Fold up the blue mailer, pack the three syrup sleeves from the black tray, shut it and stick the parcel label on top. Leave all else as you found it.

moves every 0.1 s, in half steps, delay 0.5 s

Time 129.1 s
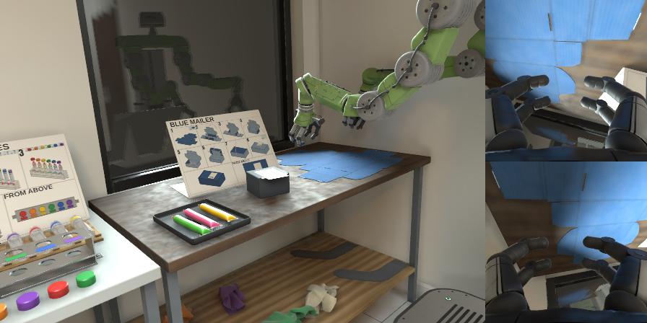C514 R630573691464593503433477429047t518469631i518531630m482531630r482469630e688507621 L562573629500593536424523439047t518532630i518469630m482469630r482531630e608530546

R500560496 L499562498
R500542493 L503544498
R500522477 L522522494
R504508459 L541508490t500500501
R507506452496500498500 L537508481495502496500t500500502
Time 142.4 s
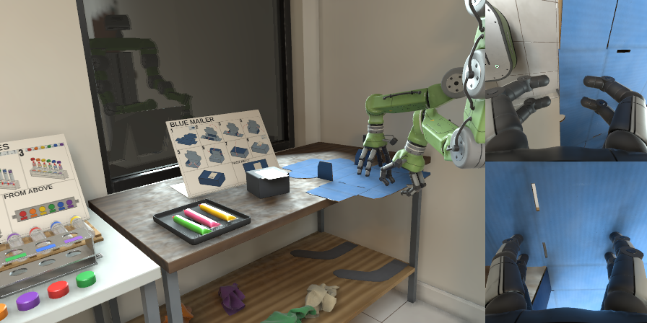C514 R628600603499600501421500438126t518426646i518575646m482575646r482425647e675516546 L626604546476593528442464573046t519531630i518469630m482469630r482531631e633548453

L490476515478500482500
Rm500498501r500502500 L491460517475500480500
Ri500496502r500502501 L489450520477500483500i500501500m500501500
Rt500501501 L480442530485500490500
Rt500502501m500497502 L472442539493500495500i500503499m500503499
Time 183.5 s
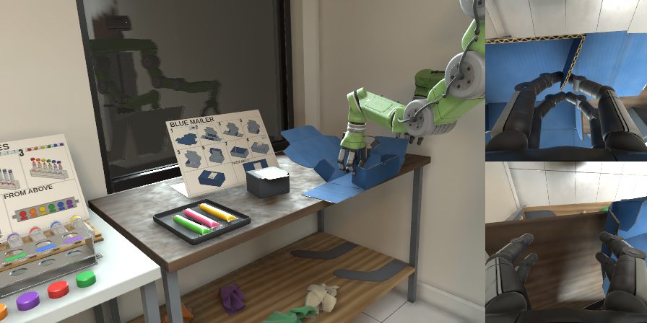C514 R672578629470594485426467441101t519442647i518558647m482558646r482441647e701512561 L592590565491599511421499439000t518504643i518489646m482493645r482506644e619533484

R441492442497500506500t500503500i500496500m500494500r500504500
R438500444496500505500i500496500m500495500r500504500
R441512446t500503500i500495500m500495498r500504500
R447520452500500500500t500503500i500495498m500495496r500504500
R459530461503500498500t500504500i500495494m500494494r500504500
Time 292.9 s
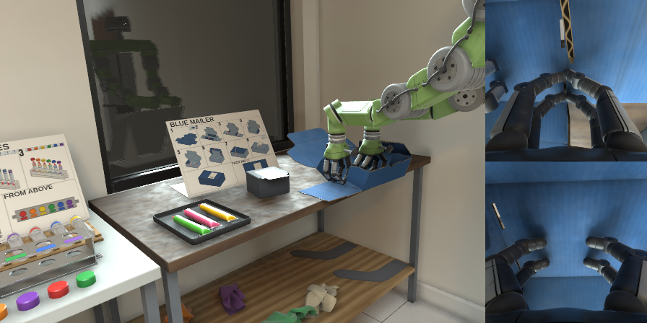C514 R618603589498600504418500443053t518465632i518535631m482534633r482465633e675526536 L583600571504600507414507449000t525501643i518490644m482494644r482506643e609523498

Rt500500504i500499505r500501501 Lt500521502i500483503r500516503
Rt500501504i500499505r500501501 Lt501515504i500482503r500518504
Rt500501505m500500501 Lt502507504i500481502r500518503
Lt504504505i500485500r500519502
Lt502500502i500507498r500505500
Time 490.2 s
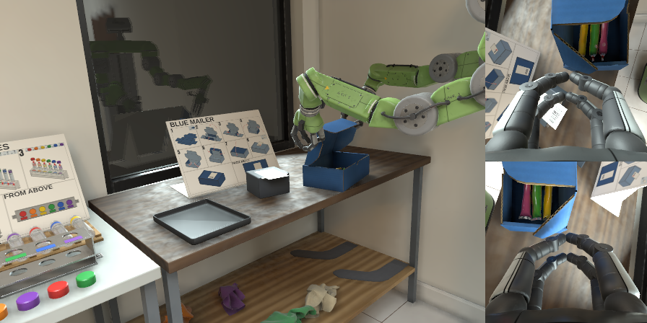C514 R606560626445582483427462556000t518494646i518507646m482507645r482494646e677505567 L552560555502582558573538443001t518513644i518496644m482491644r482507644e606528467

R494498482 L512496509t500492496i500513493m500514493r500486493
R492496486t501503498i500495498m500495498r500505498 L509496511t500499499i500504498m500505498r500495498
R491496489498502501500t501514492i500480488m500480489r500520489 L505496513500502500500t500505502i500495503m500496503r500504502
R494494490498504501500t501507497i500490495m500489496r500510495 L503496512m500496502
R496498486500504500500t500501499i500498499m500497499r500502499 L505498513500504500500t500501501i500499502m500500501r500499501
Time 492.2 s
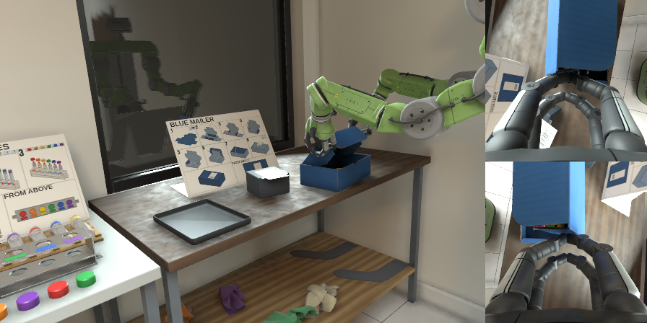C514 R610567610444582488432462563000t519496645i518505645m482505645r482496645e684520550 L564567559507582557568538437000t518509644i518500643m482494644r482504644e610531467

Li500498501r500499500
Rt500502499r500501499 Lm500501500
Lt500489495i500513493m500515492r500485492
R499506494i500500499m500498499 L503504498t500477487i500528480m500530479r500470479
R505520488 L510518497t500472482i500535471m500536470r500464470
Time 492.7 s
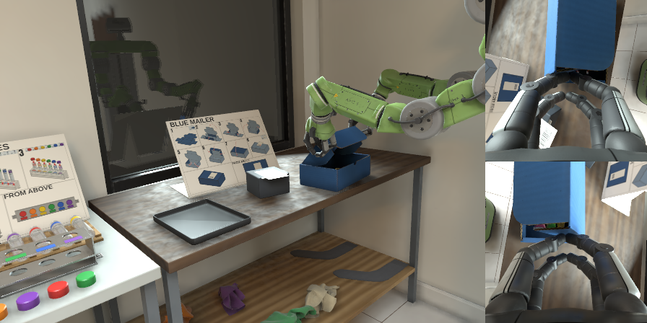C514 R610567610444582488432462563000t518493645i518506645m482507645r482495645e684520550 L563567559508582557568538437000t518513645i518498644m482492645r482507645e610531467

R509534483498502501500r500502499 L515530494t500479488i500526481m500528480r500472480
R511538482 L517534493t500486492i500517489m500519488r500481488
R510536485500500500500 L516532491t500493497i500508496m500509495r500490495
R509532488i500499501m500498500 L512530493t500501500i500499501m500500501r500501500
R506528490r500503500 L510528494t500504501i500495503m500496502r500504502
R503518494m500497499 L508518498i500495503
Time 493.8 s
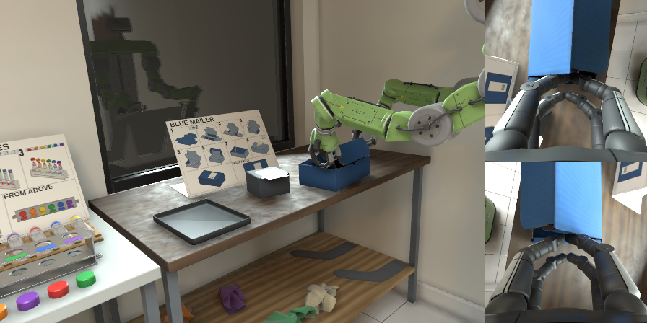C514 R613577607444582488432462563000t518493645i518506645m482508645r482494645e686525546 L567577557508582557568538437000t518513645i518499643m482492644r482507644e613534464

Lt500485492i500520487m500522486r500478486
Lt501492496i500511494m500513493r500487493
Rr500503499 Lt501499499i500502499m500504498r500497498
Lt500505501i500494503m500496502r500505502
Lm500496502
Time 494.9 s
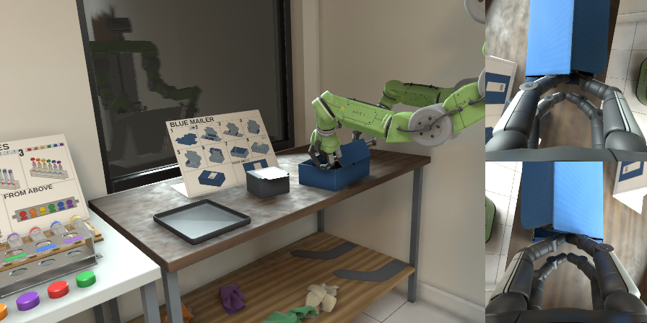C514 R613577607444582488432462563000t518493645i518506645m482508645r482494646e686525546 L567578557508582557568538437000t518514644i518498643m482492644r482508644e614535464

Lt500490494i500515491m500517491r500484491
Lt500497498i500506497m500508497r500493497
Lt500504501i500496502m500498501r500502501
Rt500503499 Lt500505501i500494503m500496502r500504502
hold
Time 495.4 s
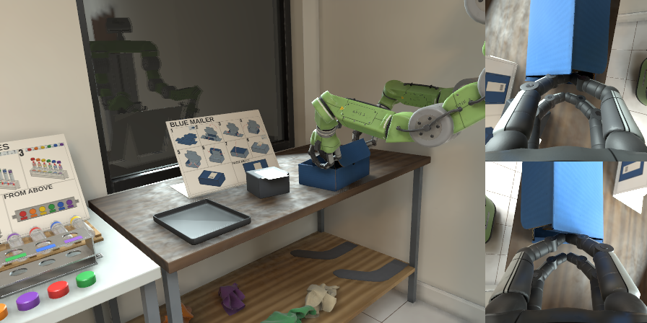C514 R613577607444582488432462563000t518493645i518506645m482507646r482494646e686525546 L567578557508582557568538437000t518509643i518499642m482494642r482504642e613535464

Lt500498499i500501500m500504498r500497498
Lt500483492i500518489m500522487r500478487
Lt500472484i500532475m500536473r500464473
Lr500467475
Rt500494501i500506502m500502501r500499501 Lt500483490i500523484m500525483r500475483
Rt500498501i500502502m500499501 Lt500490495i500514492m500517491r500484491
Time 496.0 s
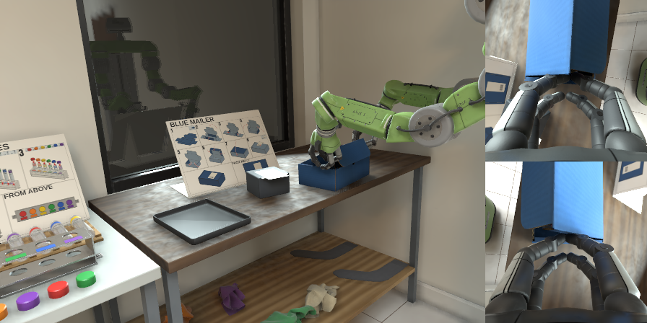C514 R613577607444582488432462563000t518493645i518506645m482507646r482494646e686525546 L567578557508582557568537437001t518515644i518497643m482491644r482508644e614535464

Rt500498501 Lt500497499i500505498m500507497r500493497
Ri500501502m500497500r500501500 Lt500504502i500495503m500498502r500503502
Rt500501500i500501501 Lt500505501i500493503m500496502r500505502
Rt500502500i500500501r500502499 Lt500504501
Rt500503500m500498499 Lt500497499i500501500m500503498r500497498
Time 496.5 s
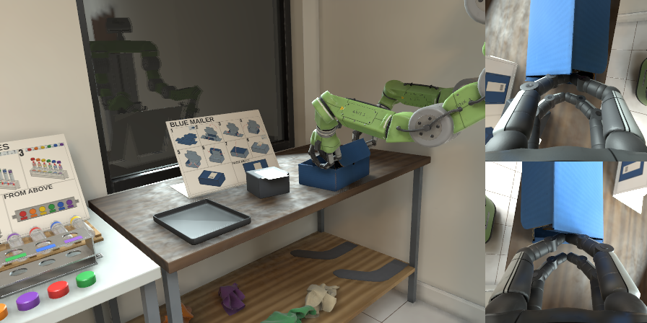C514 R613577607444582488432462563000t519491646i518506645m482508646r482494647e686525546 L567578557508582557568538437000t518509643i518500641m482494642r482504642e613535464

Rt500503500m500497499 Lt500483492i500520489m500522487r500478487
Rt500502500i500501500m500498499 Lt500472484i500534475m500536474r500464474
Rt500506497i500491496m500488495r500512495 Lr500467475
Rt500503498i500496498m500493497r500507497 Lt500483490i500523484m500525484r500475484
Lt500489494i500515491m500516491r500484491
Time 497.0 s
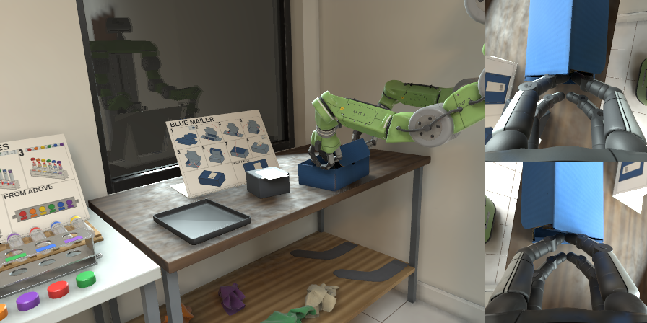C514 R613577607444582488432462563000t519491646i518506646m482507647r482493647e686525546 L567578557508582557568537437002t518515644i518496643m482491644r482508644e614535464

Lt500496498i500505497m500507497r500493497
Rt500502499 Lt500503502i500496503m500497502r500503502
Lt500505501i500493503m500496502r500505502
Rm500495498 Lt500504501i500494503r500504502
Rr500505498 Lt500498499i500501500m500505499r500495499
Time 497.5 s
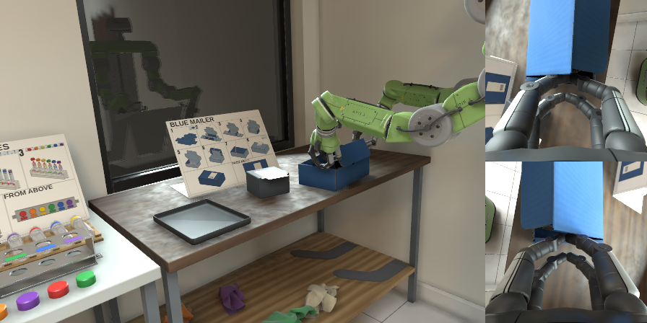C514 R613578607444582488432462563000t519492646i518505646m482506647r482494647e686525546 L567578557508582557568538437000t518509643i518500642m482495642r482504642e614535464

Lt500483492i500519488m500523487r500476487
Lt500472484i500533475m500537474r500463473
Lm500534474
Lt500483490i500523484m500526483r500474482
Lt501490494i500514491m500517490r500483489
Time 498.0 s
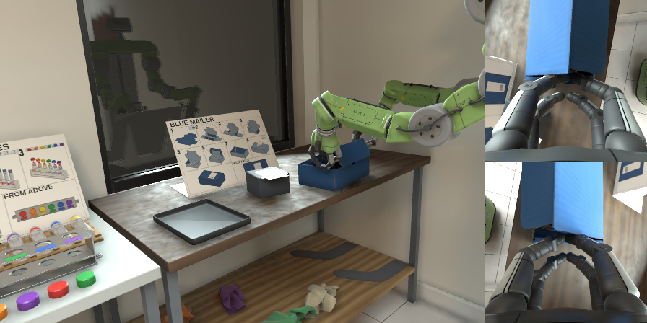C514 R613577607444582489432462563000t519492646i518505646m482506647r482494647e686525546 L567578557508582557568537437002t518515644i518497643m482491644r482509644e614535464

Rm500495497 Lt501497498i500505497m500508496r500492495
Rr500504497 Lt500504501i500495503m500498501r500502501
Rm500496498 Lt500505502i500493504m500496502r500504502
Rm500496498
Rr500504498 Lt500497499i500501500m500503498r500496498
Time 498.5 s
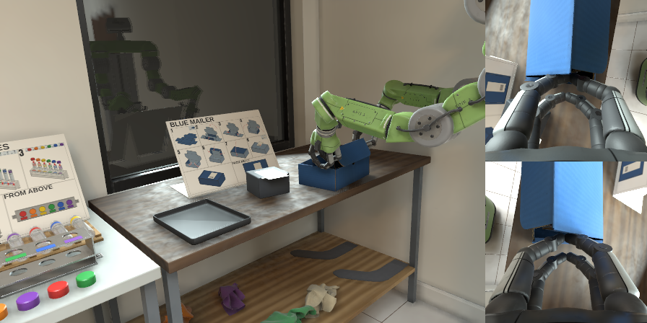C514 R613577607444582488432462563000t519492646i518505646m482506647r482494647e686525546 L567578557508582557568538437000t518509643i518500642m482495643r482504643e614535464

Lt500483492i500520488m500522487r500477486
Lt500472484i500534474m500536474r500464473
Lm500533475
Rt500502499 Lt500483491i500523484m500525484r500475484
Lt500490495i500515491m500516491r500483491
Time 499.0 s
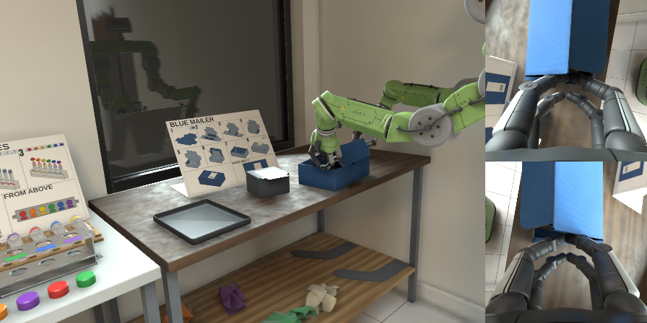C514 R613577607444582489432462563000t519492646i518505646m482506646r482494646e686525546 L567578557508582557568537437002t518515644i518497643m482491644r482508644e614535464

Ri500497499 Lt500497498i500506497m500507497r500493496
Lt500504501i500496502m500497501r500502501
Lt500505502i500494503m500495502r500504502
Lm500496502
hold
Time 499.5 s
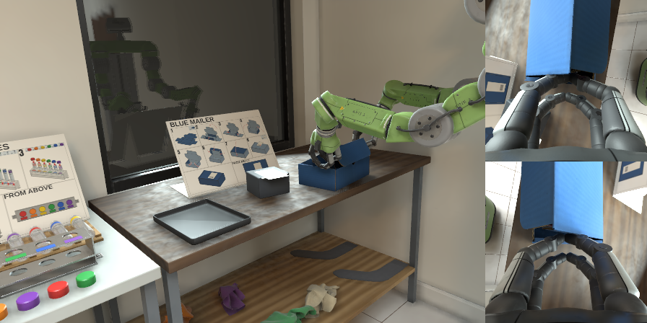C514 R613577607444582488432462563000t519492646i518505645m482506646r482494646e686525546 L567578557508582557568538437000t518509643i518499642m482495642r482504642e614535464

Rm500497498 Lt500489496i500511495m500515493r500486493
Lt500476488i500527482m500531480r500469480
R498500497t500502499r500503498 Lt500471482i500535472m500538471r500463471
R497494499t500495500i500505501m500504500r500496500 L500492500t500479488i500527480m500529480r500471480
R500488504t500484501i500519502m500518502r500481502 L495486499t500486493i500519488m500520488r500480488
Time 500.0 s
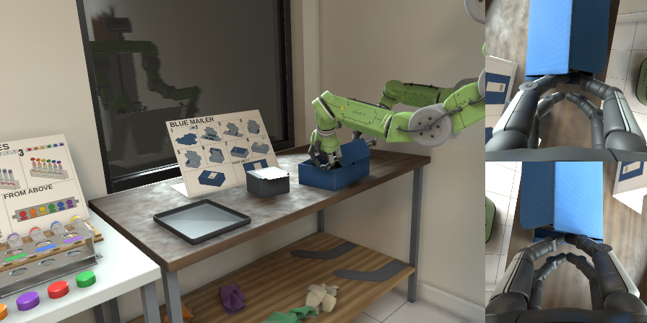C514 R613577607444582488432462563000t519492646i518505645m482506646r482494646e686525546 L567578557508582557568537437001t518515645i518497643m482490644r482508644e614535464

R513486515t500477500i500528501m500527501r500473501 L483482487t500493496i500510495m500511494r500489494
R529482522502502499500t500481500i500528501r500476500 L468484477500506504500t500500499i500500501m500502499r500499499
R539450503510506497500i500521500 L451484491504526519500t500489494i500515491m500517491r500484491
R538414474519512493500i500508500r500495500 L437482515507548535500t500476486i500530477m500532477r500468477
R517406442526516492500i500501500m500501500r500499500 L434480529510560545500t500472484i500534472m500537473r500464473
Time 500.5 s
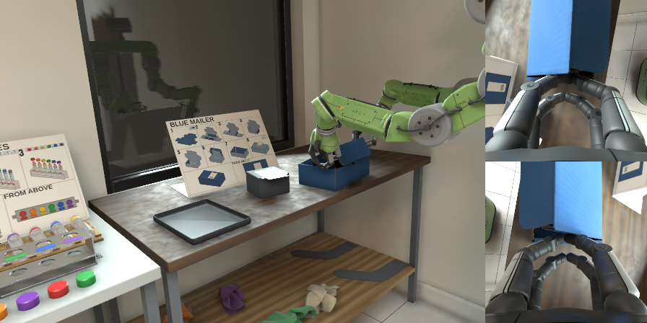C514 R613577607444582488432462563000t519489646i518505645m482508646r482492646e686525546 L567577557508582557568538437000t518509643i518500642m482494642r482504642e613535464

R490418418527516491500i500498500 L436478537509562548500t500473484i500534473r500464473
R460444403526516489500i500498500r500501500 L445482548509562548500t500473484m500537473r500464473
R439466399524514489500 L453486559509562548500i500535473r500463473
R428484399522512490500i500499500 L465492571511562547500t500479488i500529480m500531480r500469480
R423492401518510492500t500501500i500499500m500499500r500501500 L472494580511562547500t500485492i500521487m500523487r500477487
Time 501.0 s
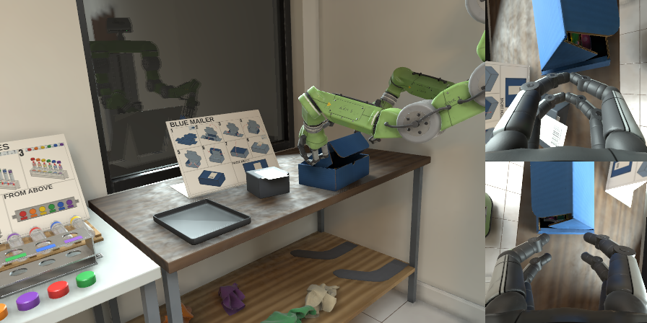C514 R621564607446584500435458564052t518467646i518535646m482534647r482466647e690524542 L555573557508581558544549425000t518509643i518500642m482494642r482504642e607533467

R420500405516508495500 L478494582509562548500t500492496i500512494m500514493r500486493
R419506408514508496500 L481498580510558545500t500499499i500503499m500504498r500496498
R422508413512508497500e459508477 L499526558506536531500t500503501i500496502m500498501r500502501e479468535
R430508423512506497500 L518556536503514512500t500503501
R453504446 L528574521
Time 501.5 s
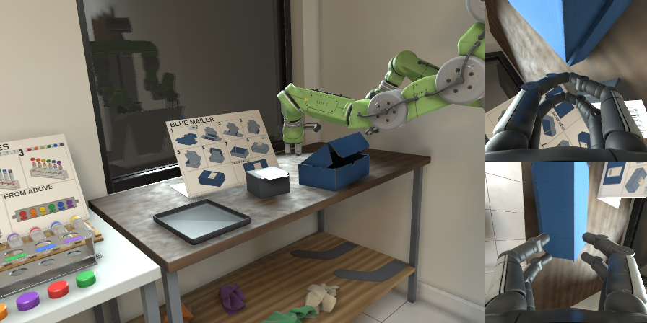C514 R608554583455586525439450561050t518467646i518533647m482533647r482467647e691527521 L542569572508579561476561424000t518509643i518499643m482495643r482504643e594526479

R476500470504500500500 L523568517t500495498i500507497m500507497r500493497
L520560507t500482491i500524485m500524485r500477485
L514544501t500471483i500536471m500536472r500465471
R504500500498500501500 L511524498t500475485i500532474m500533474r500468474
Lt500482490i500524483m500524483r500476483
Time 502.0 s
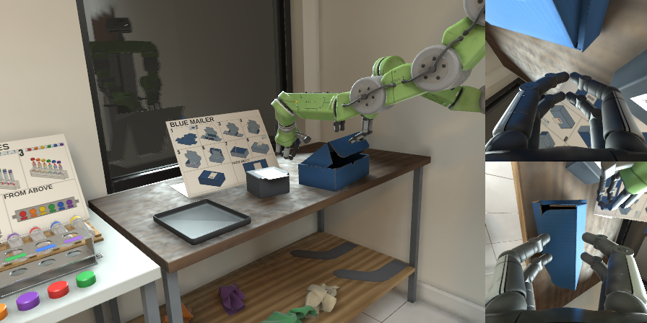C514 R588555562461583539441445559049t518468646i518533647m482532647r482467647e683529514 L541577588509578562438553442000t518513645i518496644m482492645r482507645e587517492

R502498499 Lt500490494i500516490m500515491r500485491
Lt500497498i500507497m500506497r500494497
Lt500504501i500497502m500496502r500504502
Lt500504501i500495502m500496502r500505502
R503500501
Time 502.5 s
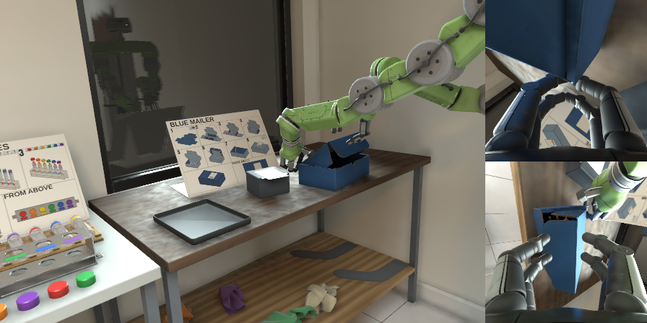C514 R586556559461583540441444559049t518468646i518533647m482532647r482467647e681528513 L544589590509578562438553442000t518509644i518499643m482495642r482504642e587517495

R504500502 L504496500t500496499i500504498m500505498r500495498
Lt500483492i500523486m500524487r500476487
Lt500472484i500536472m500537474r500463473
Lt500475484
Lt500482490i500525483m500526483r500474483
Lt500489494i500516490m500517490r500483490
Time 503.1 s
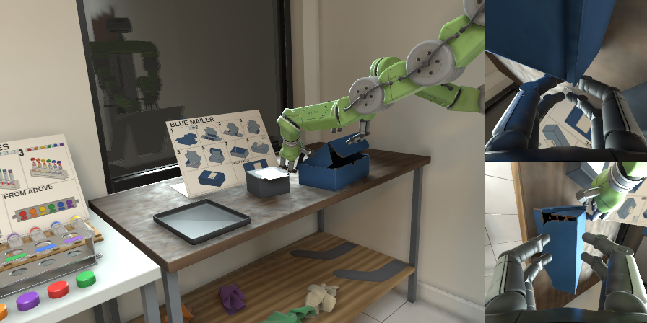C514 R586556560461583539441444559049t518468646i518533647m482532647r482467647e681528513 L544589590509578562438553442002t518513645i518495645m482490644r482508644e587517495

Lt500496498i500507496m500508496r500492496
Lt500503501i500497501m500498501r500502501
Lt500505501i500495502m500496502r500504502
hold
Lt500496498i500505497m500505497r500495497
Lt500482491i500524485m500524485r500476485
Lt500471483i500537471m500537472r500463471
Lt500476486i500531476m500533476r500468476
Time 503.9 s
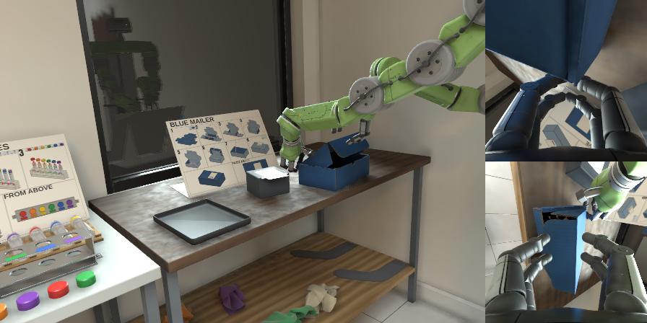C514 R586556560461583539441444559049t518468646i518533647m482532647r482467647e681528513 L544588590509578562438553442000t518511644i518497643m482493643r482506643e587517495

Lt500483491i500523485m500524485r500476485
Lt500490495i500515492m500515492r500485492
Lt500497498i500506497m500506497r500494497
Lt500504501i500496502m500496502r500504502
Lt500505501i500495502m500496502r500504502
Li500495502
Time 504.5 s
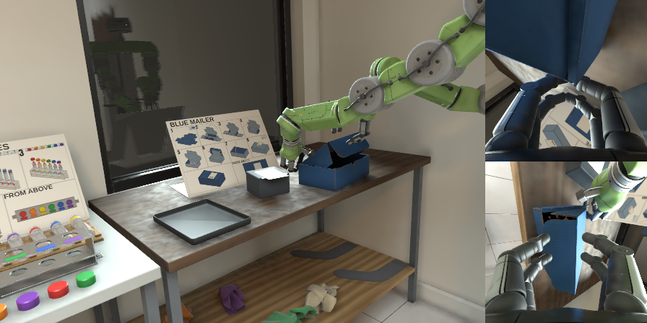C514 R586556560461583539441444559049t518468646i518533647m482532647r482467647e681528513 L544588590509578562438553442000t518509643i518499643m482494642r482505642e587517495

Lt500492497i500510495m500512495r500488495
Lt500478489i500528481m500529482r500471481
Lt500471483i500537470m500537471r500463470
Lt500478487i500529478m500530478r500470477
Lt500486492i500521486m500522486r500479486
Lt500493496i500512493m500513493r500487493
Lt501500500i500503499m500503499r500497499
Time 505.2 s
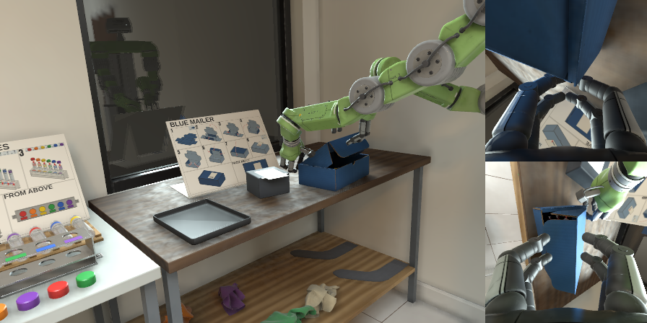C514 R586556560461583539441444559049t518468646i518533647m482532647r482467647e681528513 L544588590509578562438553442000t518511643i518498643m482493643r482505643e587517495

Lt500505502i500495503m500495503r500504503
Li500495503m500496502r500504502
Lt500503501
Lt500491496i500511494m500512494r500488494
Lt500478488i500529480m500529481r500471481
Lt500471482i500537469m500537471r500463470
Lt500478488i500529478m500530479r500470478
Lt500486492i500521486m500522487r500479486
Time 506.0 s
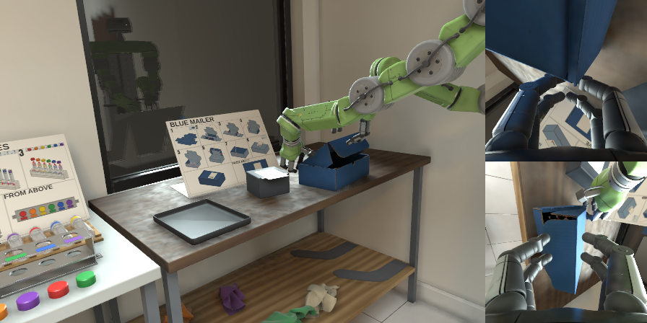C514 R586556560461583539441444559049t518468646i518533647m482532647r482467647e681528513 L544588590509578562438553442002t518514645i518495645m482491644r482508644e587517495

Lt500493496i500513493m500513494r500487493
Lt501500500i500503499m500503499r500497499
Lt500505502i500495503m500495503r500505503
Lm500496502r500504502
Lt500503501
Lt500489495i500515492m500516492r500484492
Lt500476487i500531477m500532479r500468478
Lt500472482i500536469m500537471r500463470
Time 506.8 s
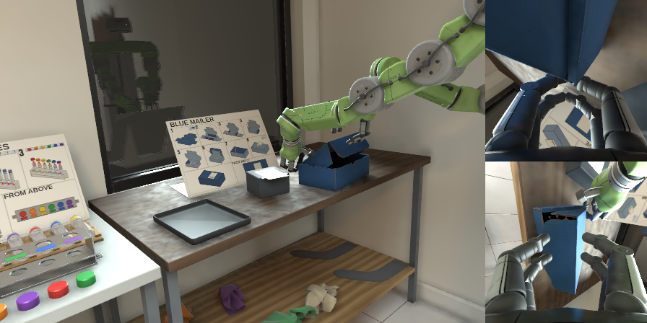C514 R586556560461583539441444559049t518468646i518533647m482532647r482467647e681528513 L544588590509578562438553442000t518510643i518499643m482494642r482505642e587517495

Lt500479487i500528477m500530478r500470478
R498504504 L503498498t500486492i500520486m500521486r500479486
R487518517501500502500 L506500494t500493496i500511493m500513493r500487493
R478528526504498502500 L508502491501498502500t501500500i500502499m500503499r500497499
R481528520505498504500 L508502491t500506502i500494503m500495502r500505502
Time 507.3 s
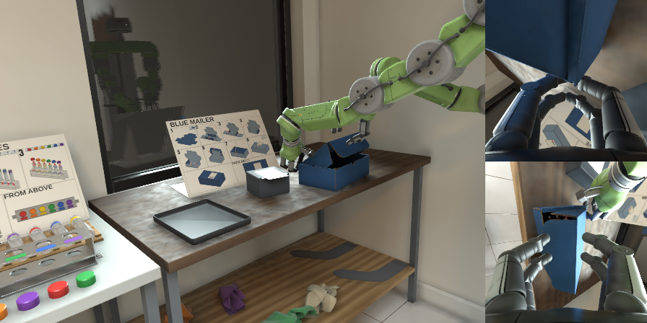C514 R586556560461583539441444559049t518468646i518533647m482532647r482467647e681528513 L544588590509578562438553442000t518510643i518499643m482494643r482505643e587517495

R491520512505500504500 L509502492500500500500m500496502r500504502
R495514507503500505500 Lt500502501i500497502m500499501r500501501
R495512507502500503500 L505500497t500487494i500518489m500519490r500481490
R492514509500500500500 L505500497t500474485i500534474m500534476r500466476
R490516510494500494500 L504502495t500473483i500535470m500536471r500464471
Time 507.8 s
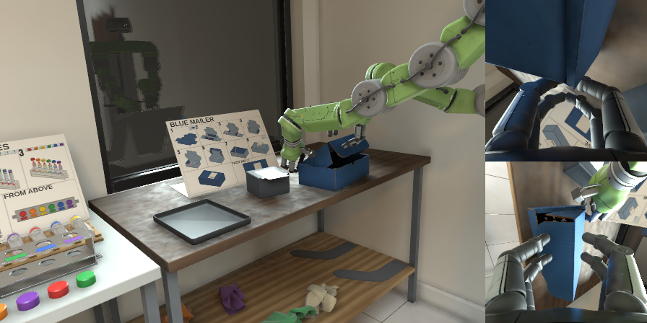C514 R582560564460582540441443558049t518468646i518533647m482532647r482467647e679529514 L545589589508578562438553442000t518511643i518498643m482493643r482505643e588519494

R487516514490500490500 Lt500479487i500528478m500530478r500470477
R487512514489500488500 L502500496t500486492i500520486m500522486r500478485
R488512511490500490500 Lt500493496i500512493m500513493r500487493
R492512509490500490500 Lt500500499i500503499m500504498r500496498
R493514508485500486500 Lt500506503i500494504m500495503r500505503
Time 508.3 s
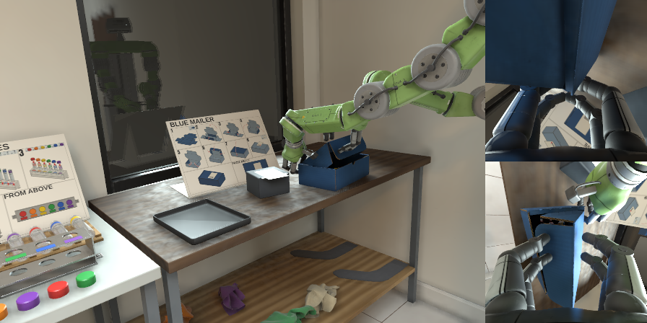C514 R580564566459581541442442557049t518468646i518533647m482532647r482468646e678530515 L546590588508578562438553442000t518509642i518499642m482495642r482504642e590521493

R495518507480500481500 Lt500506502
R498520504485500486500 L503500498t500503501i500497502m500499501r500502501
R502522499492500493500r500501500 Lt500487493i500517489m500519489r500481489
R506524494500500500500i500499500 Lt500474486i500533474m500534476r500466475
R509524492506500506500t500502500i500497500m500496500r500504500 Lt500472484i500536470m500536472r500464471
